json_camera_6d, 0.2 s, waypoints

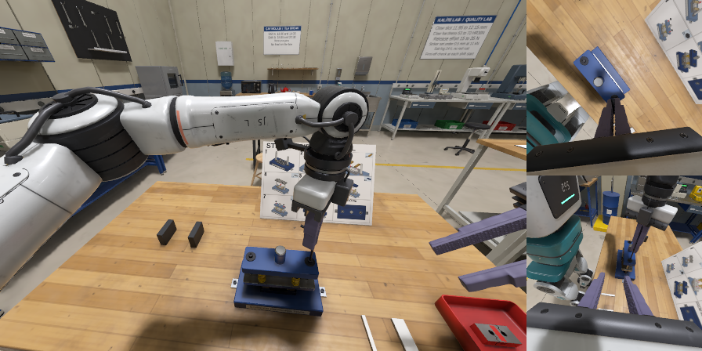R 284 128 259, -76 52 38, 9 -51 86, 45. L 99 136 370, 1 86 51, 56 -42 71, 5. Base. Camera 499, 0 -86 -51
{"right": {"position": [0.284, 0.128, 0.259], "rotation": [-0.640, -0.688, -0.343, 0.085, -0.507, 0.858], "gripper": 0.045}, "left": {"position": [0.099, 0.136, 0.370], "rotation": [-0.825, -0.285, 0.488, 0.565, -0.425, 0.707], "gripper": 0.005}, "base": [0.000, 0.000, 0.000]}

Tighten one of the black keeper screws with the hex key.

{"right": {"position": [0.283, 0.128, 0.259], "rotation": [-0.642, -0.685, -0.344, 0.084, -0.509, 0.857], "gripper": 0.045}, "left": {"position": [0.101, 0.136, 0.371], "rotation": [-0.738, -0.341, 0.582, 0.674, -0.380, 0.633], "gripper": 0.000}, "base": [0.000, 0.000, 0.000]}
